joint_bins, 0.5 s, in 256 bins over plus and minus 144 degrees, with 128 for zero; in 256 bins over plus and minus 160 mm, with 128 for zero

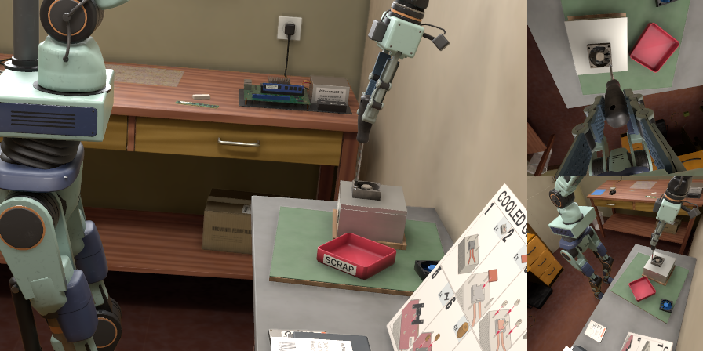R joints 4 52 -7 53 2 89 168, 605 -88 276, -25 -2 -97, 4 -100 1, 30. Torso joints 433. Base. Camera 226 -1705 708, 11 94 -34, 99 -8 8

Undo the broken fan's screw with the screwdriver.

128 126 132 131 122 125 115 0 129 128 128 128
